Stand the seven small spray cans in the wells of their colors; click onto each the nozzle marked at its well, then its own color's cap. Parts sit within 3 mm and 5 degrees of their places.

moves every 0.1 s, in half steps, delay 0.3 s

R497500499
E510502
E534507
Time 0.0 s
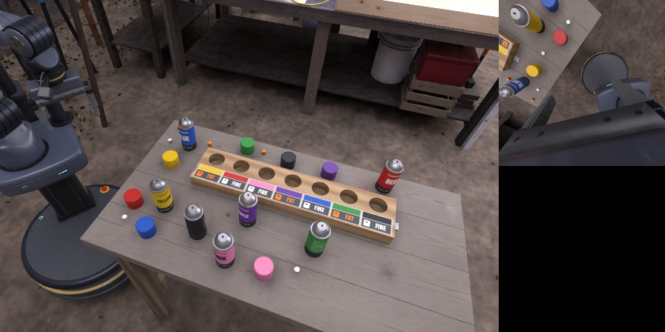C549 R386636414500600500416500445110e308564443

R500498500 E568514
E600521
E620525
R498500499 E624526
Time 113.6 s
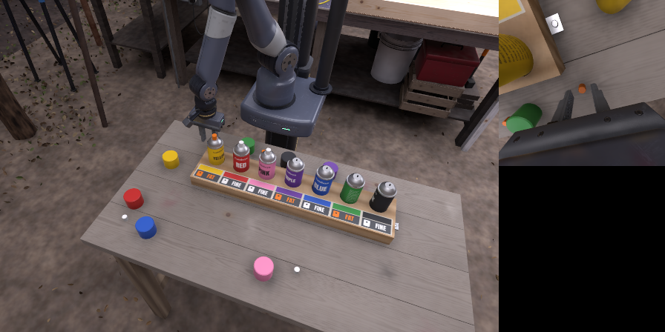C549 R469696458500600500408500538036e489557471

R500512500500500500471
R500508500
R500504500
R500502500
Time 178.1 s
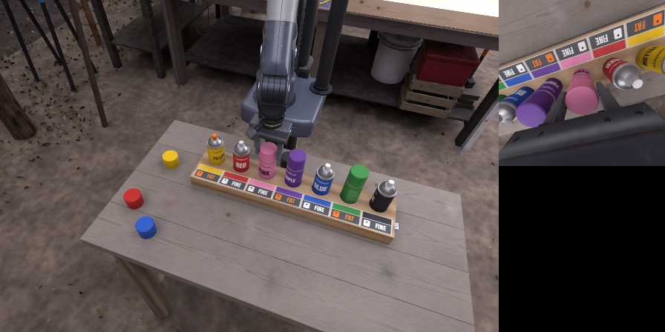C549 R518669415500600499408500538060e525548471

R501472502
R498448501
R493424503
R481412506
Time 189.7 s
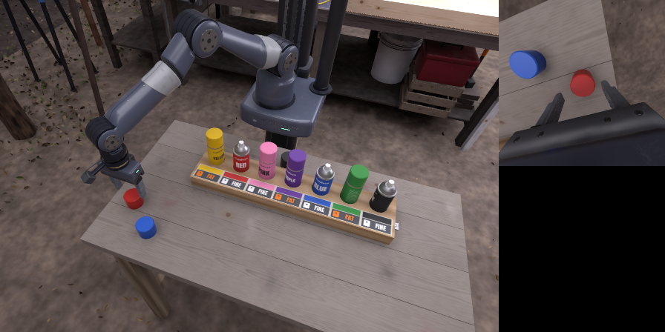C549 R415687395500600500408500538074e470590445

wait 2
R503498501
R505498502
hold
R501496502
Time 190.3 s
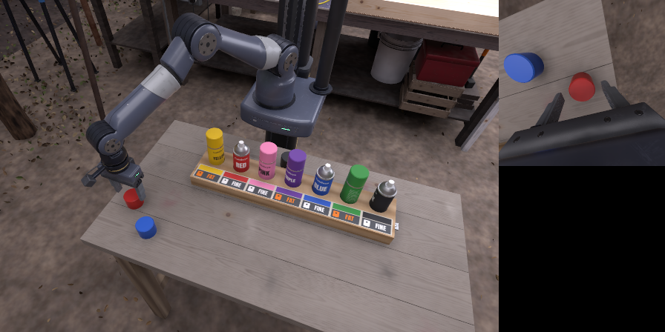C549 R414689394500600500408500538074e470592444

hold
R501498502
R501500502
R501504502
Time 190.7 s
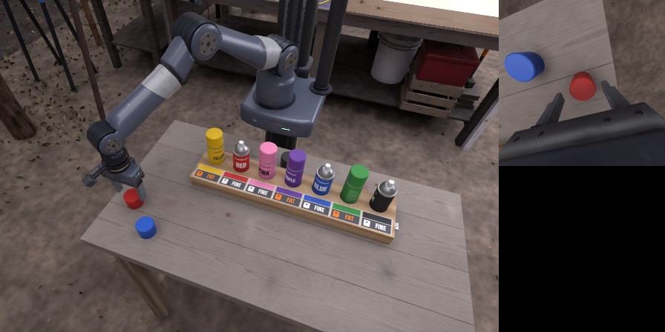C549 R415689394500600500408500538074e470591444

R501508502
R501510502
R501510502
R501510502
R503510501
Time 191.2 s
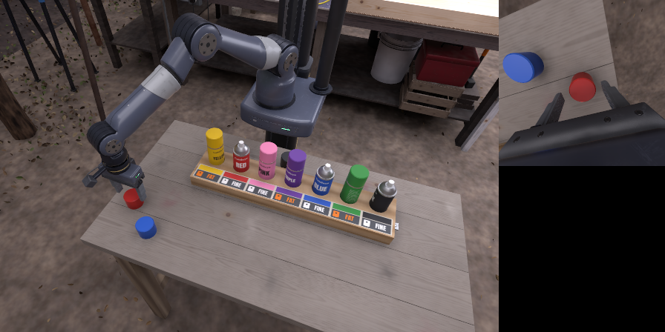C549 R415690394500600500408500538074e470592444

R503510501
R501510502
R501510502
R501508502
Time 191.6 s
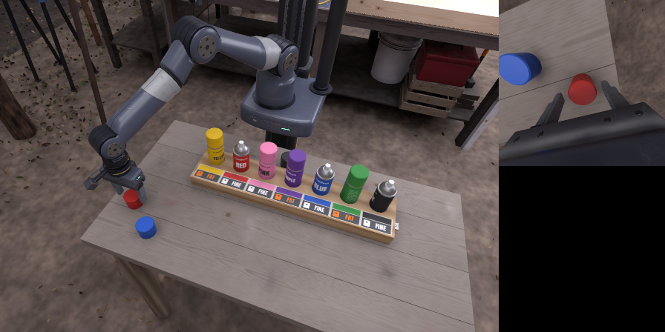C549 R415693394500600500408500538074e469593444

R501510502
R501510502
R501510502
R503508503500500500471
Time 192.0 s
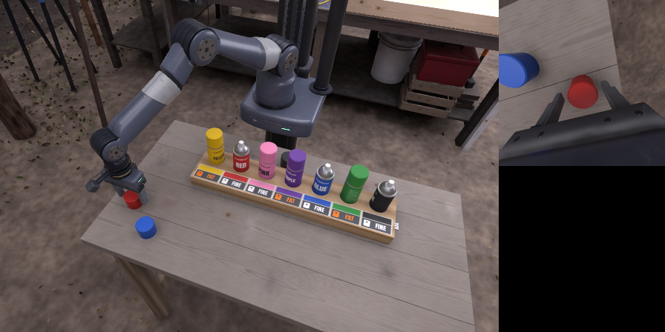C549 R415695394500600500408500538074e469595443

R503506501
R501502502
R501500502
hold
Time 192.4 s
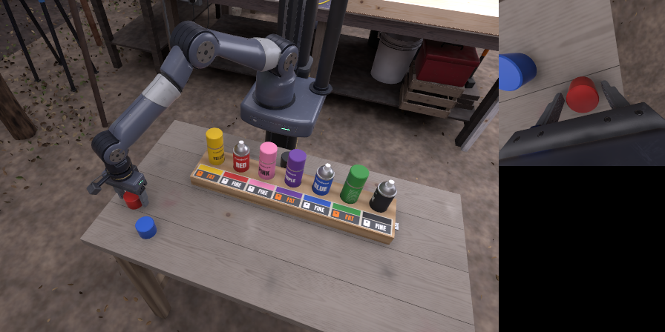C549 R415698395500600500408500538072e468596443

hold
hold
hold
hold
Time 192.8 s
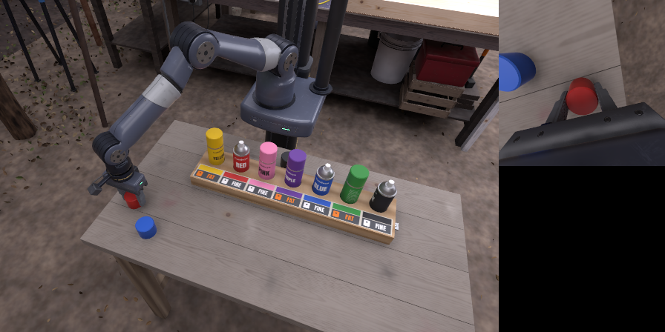C549 R415698395500600500408500538049e468596443

R503480503
R508458503
R521436509
R536424516
R556418521
R573424527
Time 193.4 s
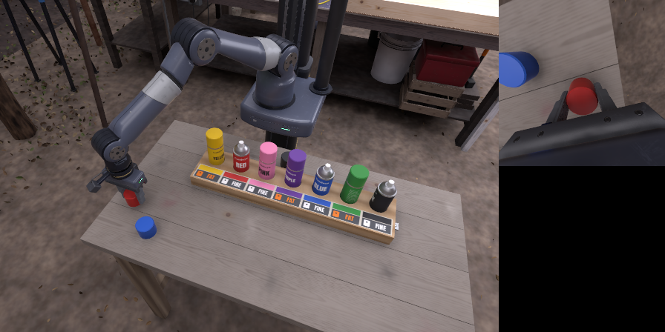C549 R415694395500600500408500538048e470593443

R583434529
R589442533
R594448536
R596452535
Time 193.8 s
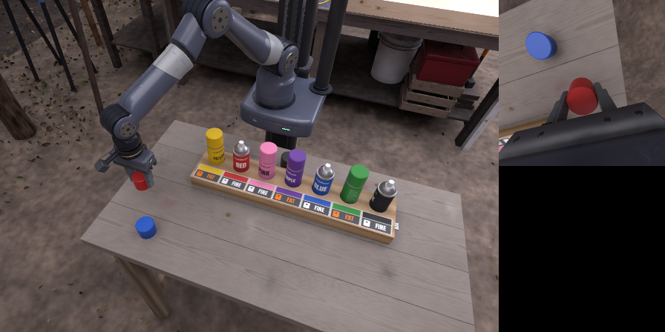C549 R427678399499600500408500538048e479576449

R598452534
R596454535
R596456535
R596456535
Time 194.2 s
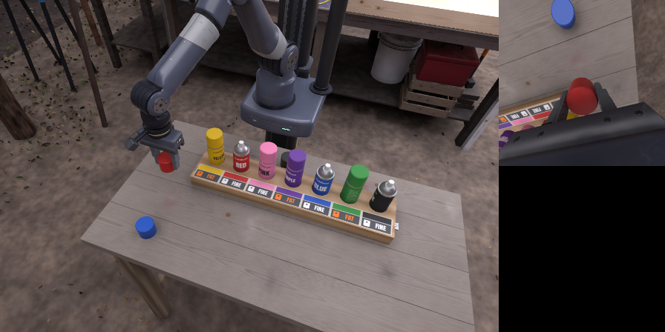C549 R447666406499600500408499538048e494561458

R596456535
R598458536
R601466537
R596480535
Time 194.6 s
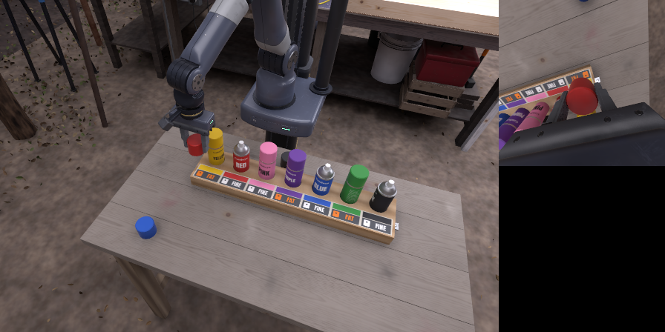C549 R468656413499600500408499538048e509550469

R576508528
R555532519
R530538511
R510530504
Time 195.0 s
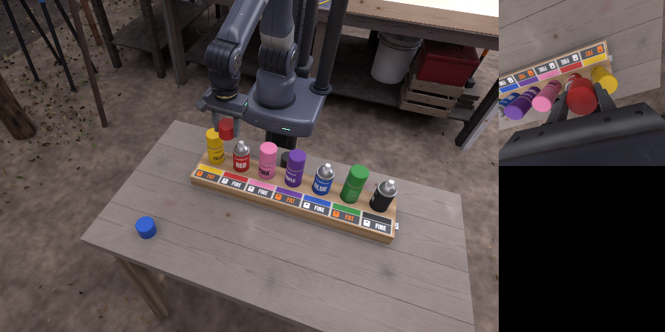C549 R490650421499600500408499538048e521545483

R502516499
R500504500
hold
hold
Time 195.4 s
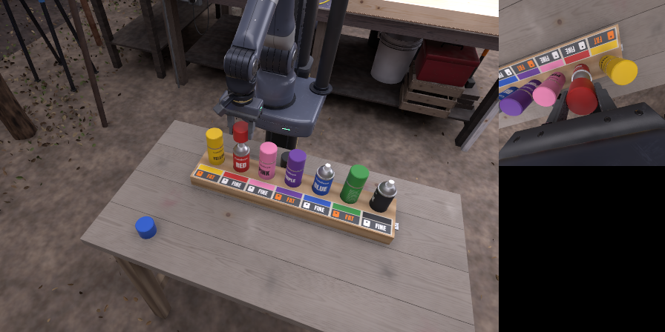C549 R498656423500600500408500538048e523544483

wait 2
R498500501
hold
R498500501
R498500501
hold
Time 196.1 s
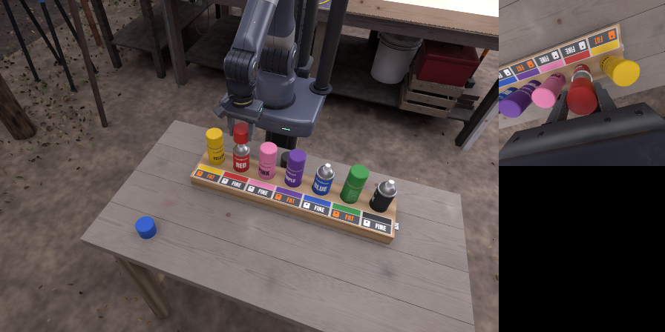C549 R498657423500600500408500538048e522545482

hold
R501514502
R501530502
R500538500
R498538501
R498532501
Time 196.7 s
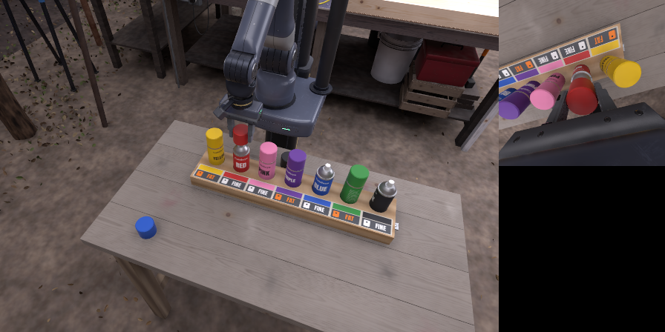C549 R498659423500600500408500538048e522545482

R500526500498500501490
R500528500
R501530502
R499522503
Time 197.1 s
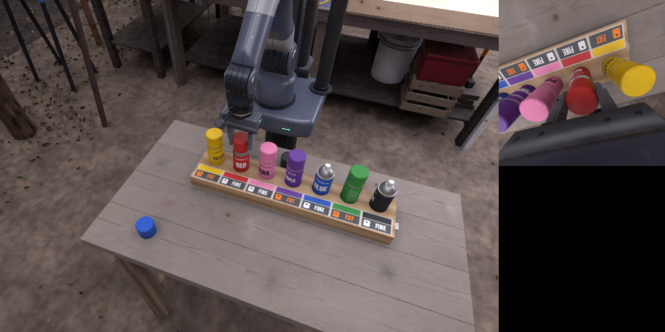C549 R498667423500600500408500538050e520546476

R499522503
hold
hold
hold
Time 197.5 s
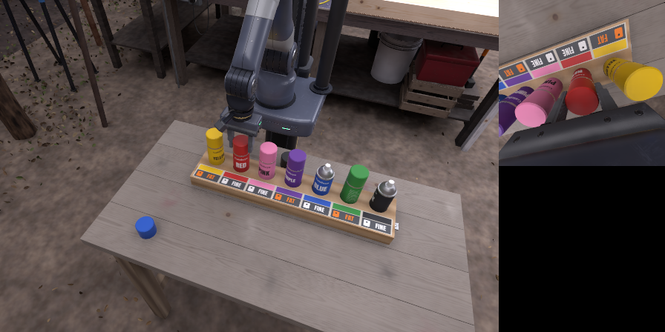C549 R498669423500600499408500538051e519547473

hold
R501510502
R501502502500500500519
R499500503
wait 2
R500494500500500500504
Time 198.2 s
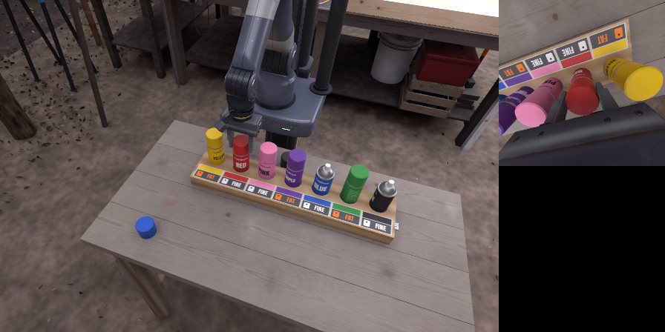C549 R498669423500600499408500538057e519547474

R500472500
R498446501
R492424497
R481420486
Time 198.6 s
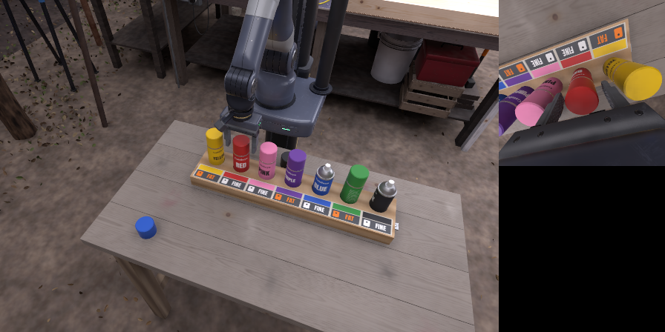C549 R498668423500600500408500538074e519547474

R456456466
R431504446
R421536437
R421542437
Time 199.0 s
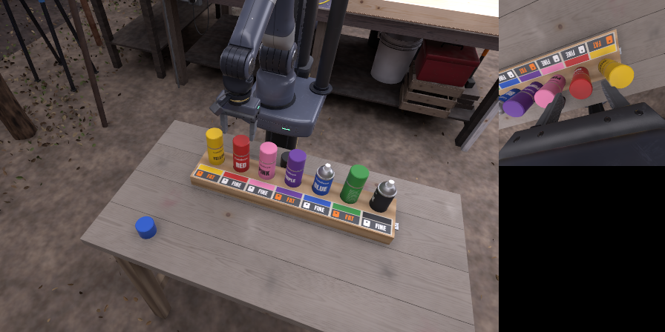C549 R495653421500600499408500538074e522545483

R422542439
R422542441
R422544439
R424542440
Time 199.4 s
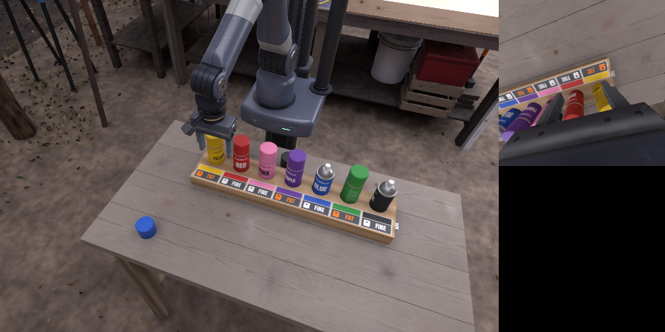C549 R478660407500600500408500538074e512550468

R423542438
R422542439
R422544439
R422542441
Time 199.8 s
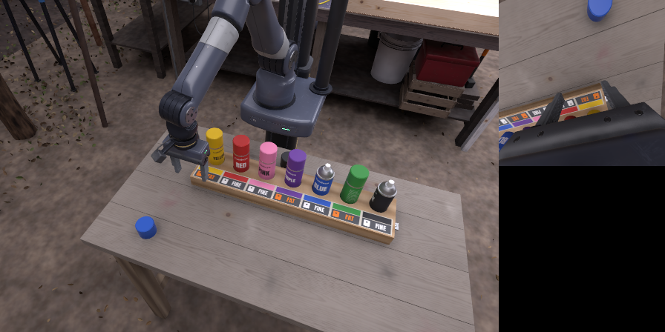C549 R461669394500600500408500538074e500561453

R422542441
R427540441
R436536448
R449532460
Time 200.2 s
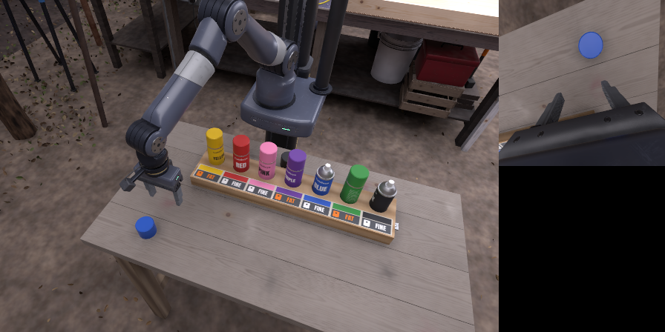C549 R443678380500600500408500538074e488577441

R469528476
R487524490
R497512499
hold
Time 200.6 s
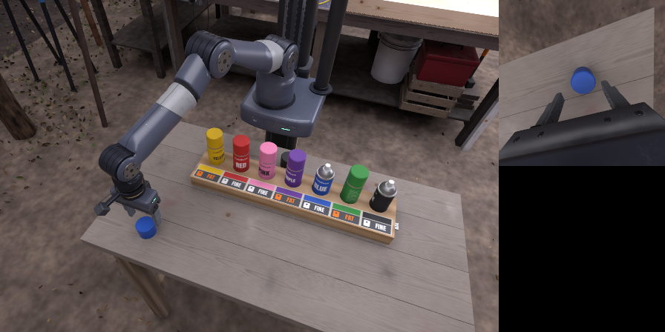C549 R430686370500600500408500538074e479597433

hold
hold
hold
R503498501
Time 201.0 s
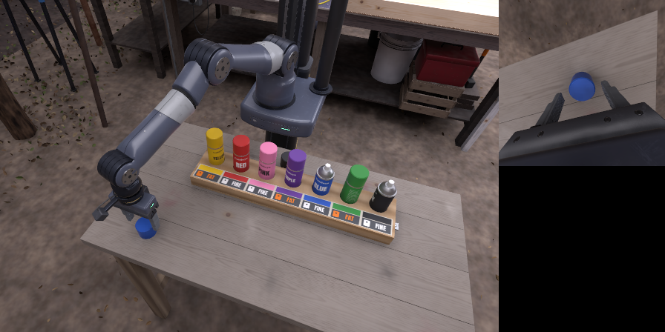C549 R429689369500600500408500538074e478601431

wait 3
R501500502
R501504502
R501508502
R501510502
R501510502
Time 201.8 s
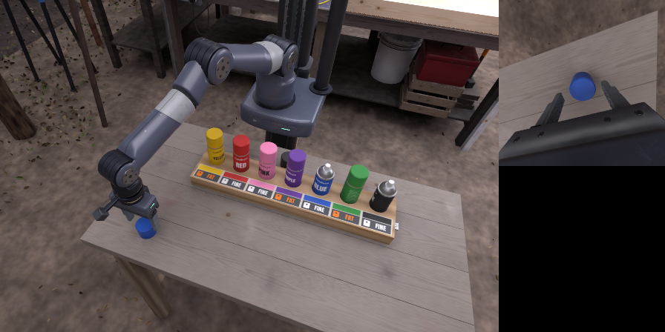C549 R429689369500600499408500538074e478601431

R501510502
R501510502
R501510502
R501510502
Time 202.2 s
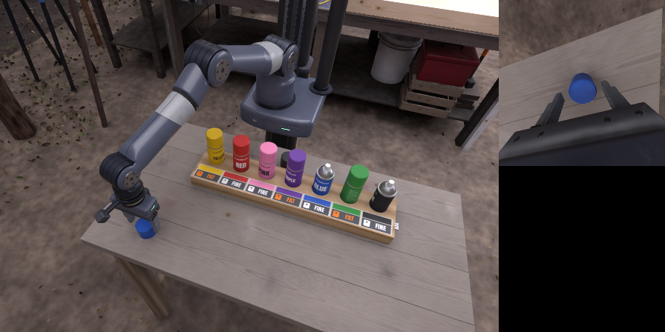C549 R429691369500600499408500538074e477602431

R501510502
R501510502
R501510502
R501508502
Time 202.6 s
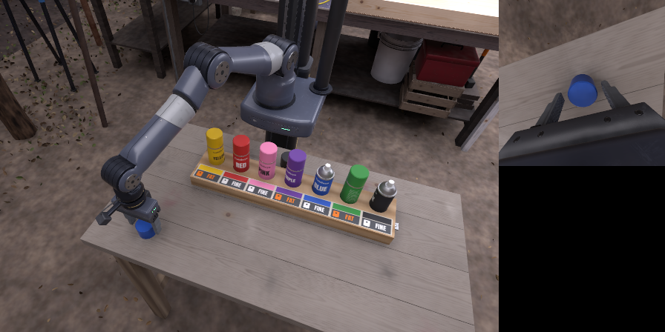C549 R429694369500600499408500538074e477603431

R501508502
R501510502500500500471
R501508502
R501504502
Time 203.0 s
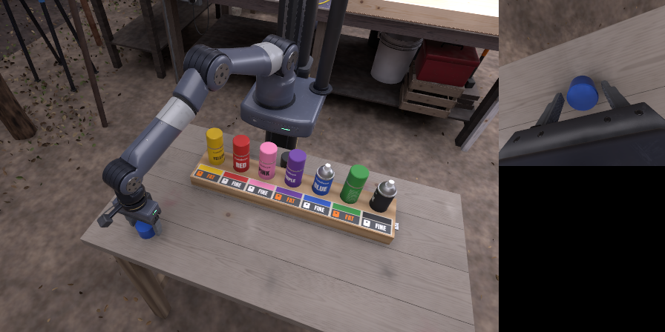C549 R429696369500600499408500538074e477605430

hold
hold
hold
hold
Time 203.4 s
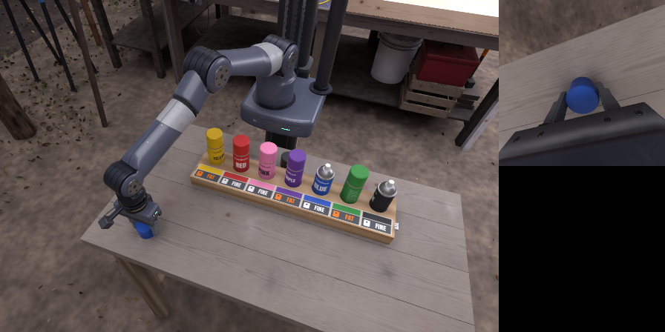C549 R429698369500600500408500538052e477606430

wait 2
R507482501
R517466504
R539454510
R561450517
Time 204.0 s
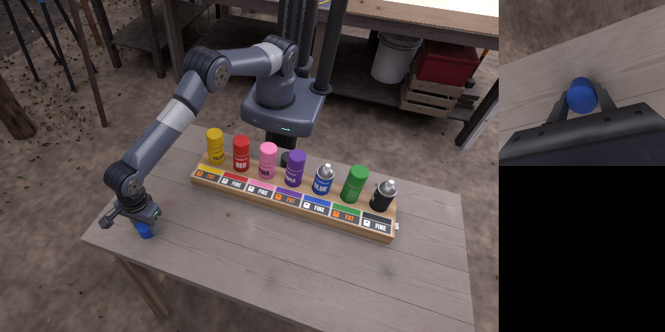C549 R429698369500600500408500538048e477606430

R580452522
R591460524
R597462526
R594462525
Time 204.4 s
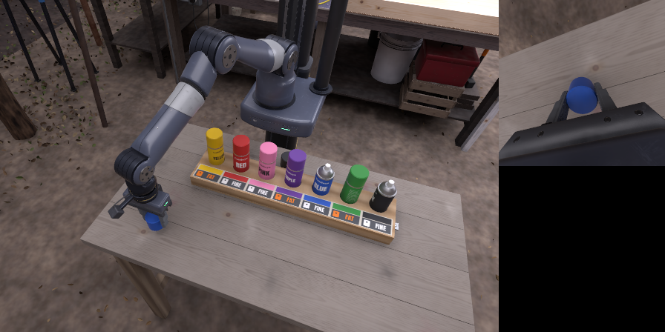C549 R439688371500600499408500538048e482594432

R596462524
R596462524
R594462525
R594462525
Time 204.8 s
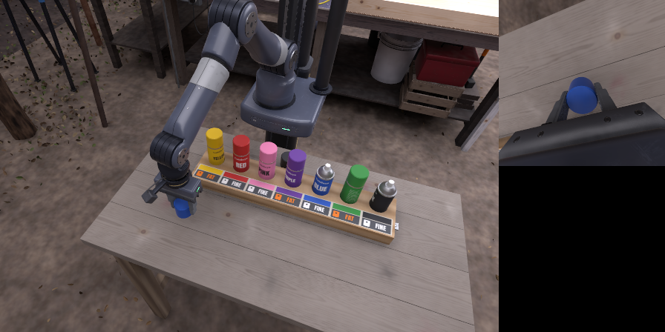C549 R460680376500600499408500538048e494577437

R592464525
R595462527
R594462525
R596462524
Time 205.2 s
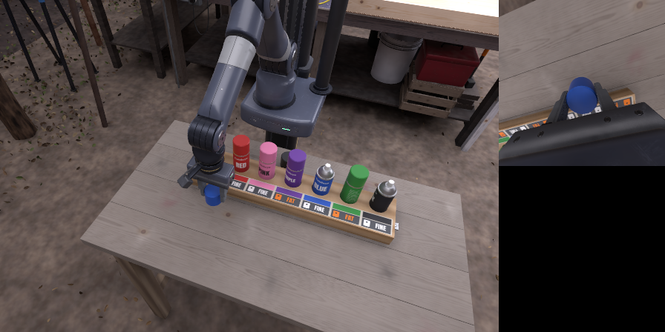C549 R481672381500600499408500538048e506566443

R594464525
R592462526
R594462525
R593464523
